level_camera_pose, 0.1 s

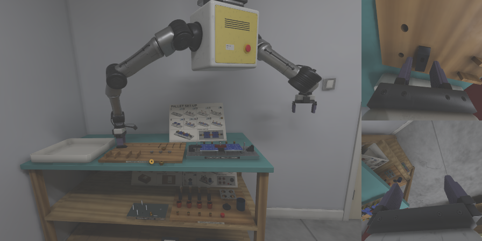R 781 190 1085, -1 100 0, 93 1 -37, 94. L -417 356 1099, 0 100 0, 1 0 -100, 42. Base. Camera 1228, -1 20 98, 100 4 0
R695548521499600500593501463094 L396589525500600500501500400042 B500500500

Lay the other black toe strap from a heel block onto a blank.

L396591524
